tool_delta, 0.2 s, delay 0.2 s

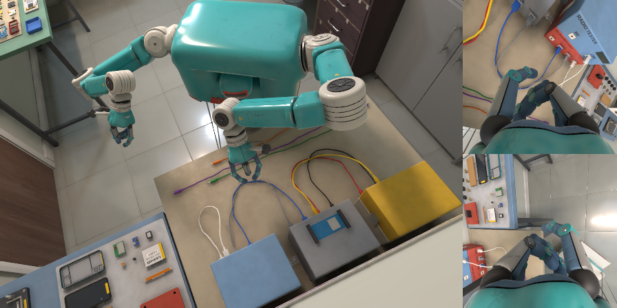R -483 840 494, -28 82 -51, 40 58 71, 0, tips 0 24 80, 13 0 123, 0 -5 97, -13 0 123. L -53 834 337, 19 82 -55, 27 -58 -77, 0, tips 0 -24 80, 14 0 123, 0 5 97, -13 0 123. Base. Camera 1021, -11 89 45, 99 13 0

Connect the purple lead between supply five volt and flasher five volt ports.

R500500500t500500505i500500500m500493488r500500500 L511497494500500500500t500500505i500500500m500507488r500500500
